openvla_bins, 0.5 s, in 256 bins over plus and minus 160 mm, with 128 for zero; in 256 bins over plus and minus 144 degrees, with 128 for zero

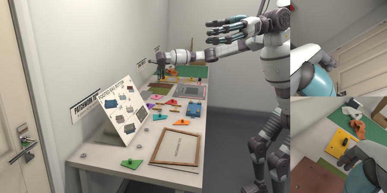R 144 -167 1987, 0 93 36, 28 -34 90, 101, tips 21 -3 154, 34 118 155, 9 119 155. L 223 -227 708, -97 1 25, 21 -53 82, 119, tips 21 14 152, 30 -130 154, 6 -130 154. Base. Camera 636, -1 -93 -36

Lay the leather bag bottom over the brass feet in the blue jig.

128 128 129 128 128 128 216 128 128 128 128 128 128 128 128 128 128 128 128 128 128 128 255 128 128 128 128 128 128 128 128 128 128 128 128
